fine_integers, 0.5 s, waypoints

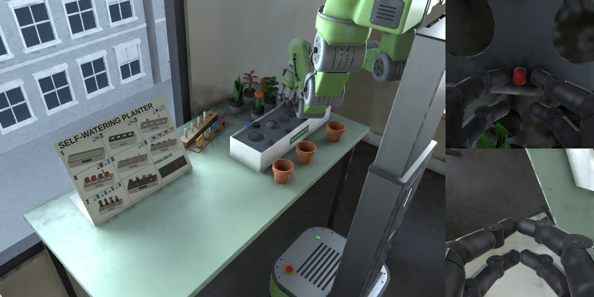R 431 -445 998, 0 0 -100, 40 92 0, 0, tips 19 -9 145, 18 4 146, -18 6 146, -18 -7 146. L 447 -175 911, 15 -5 -99, -1 100 -5, 20, tips 19 18 147, 18 -18 147, -18 -18 146, -18 18 146. Base. Camera -322 1072 1744, 54 -58 -61, -73 -68 0
43053,-44467,99826,-6421,-30748,-21,0,1864,-878,14548,1842,412,14589,-1842,628,14591,-1842,-681,14585,44692,-17535,91074,-194,29901,-722,1952,1850,1764,14663,1842,-1788,14662,-1842,-1795,14626,-1842,1764,14628,0,0,0

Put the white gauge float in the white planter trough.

43047,-44471,99827,-6409,-30776,29,41,1865,-645,14459,1842,89,14497,-1842,321,14462,-1842,-272,14390,44777,-17536,91138,-152,29946,-194,1949,1844,1729,14580,1842,-1792,14582,-1842,-1808,14622,-1842,1725,14626,-4,27,1
